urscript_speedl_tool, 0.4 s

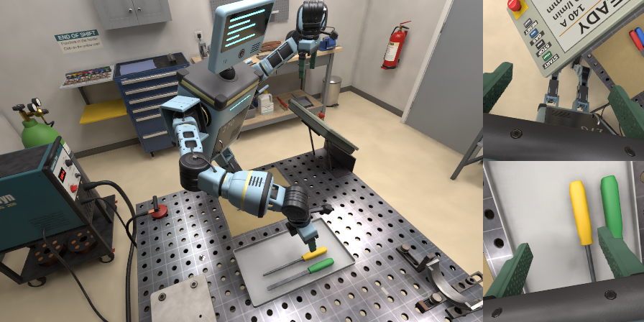R 158 720 464, 24 97 9, 35 0 -94, 75. L 244 357 1007, 0 100 0, -54 0 -84, 110. Base. Camera 807, -5 63 78, 100 8 0

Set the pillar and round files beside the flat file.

speedl(in_tool([-0.015, 0.103, 0.035, 0.00, -0.02, -0.01]), a=5) # right
rq_move(80) # right
speedl(in_tool([0.000, 0.000, 0.000, 0.00, 0.00, 0.00]), a=5) # left
rq_move(0) # left
set_base([0.000, 0.000, 0.000])
